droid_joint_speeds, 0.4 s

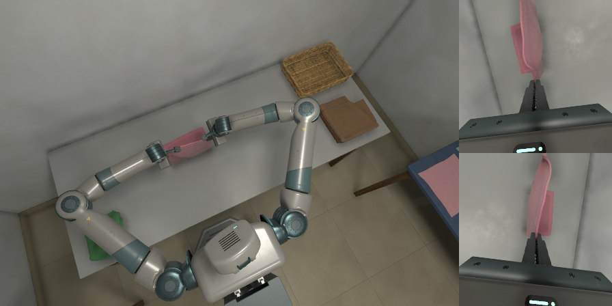R joints 110 37 -116 115 85 -56 -11, 613 -124 255, 28 21 -94, 96 -2 28, 3. L joints 104 33 -105 114 81 -72 -7, 613 114 255, 29 -6 -96, -96 -1 -29, 3. Torso joints 774. Base. Camera 105 32 1519, 29 -16 -94, -42 -91 3

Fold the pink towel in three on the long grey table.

[-0.13, 0.03, -0.13, 0.32, -0.39, 0.05, 0.42, 1.00, -0.15, 0.03, -0.11, 0.32, -0.26, 0.03, 0.34, 1.00, 0.000, 0.000, 0.000, 0.000]
